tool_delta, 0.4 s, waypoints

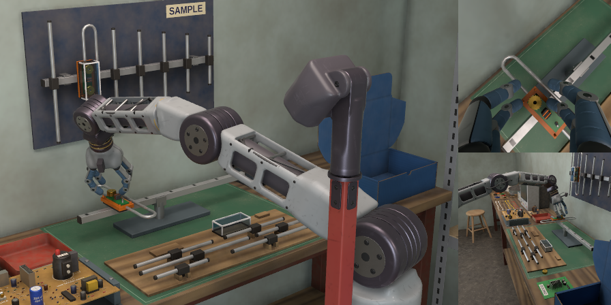R -312 679 1810, 6 89 45, 100 -3 -8, 43, tips 18 -29 147, 18 29 147, -18 28 146, -18 -29 146. Base. Camera 806, 0 31 95, 100 0 0

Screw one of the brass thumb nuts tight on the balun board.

R509497485518497468485t500508500i500491500m500492500r500509500 B500500500
